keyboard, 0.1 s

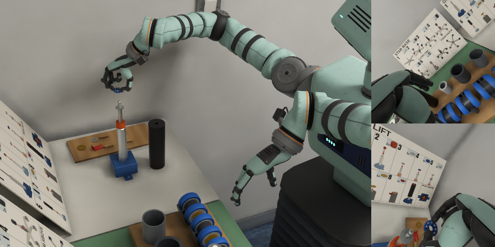R -176 607 1047, -4 99 -15, -96 0 27, 10, tips 14 23 91, 15 53 92, 5 38 53. L 162 618 666, 0 100 0, 87 0 50, 81, tips 13 10 103, 18 -89 104, 3 -89 105. Base. Camera 873, 2 56 83, 100 -3 0

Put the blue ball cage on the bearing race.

R> d2 s6 q1 x10
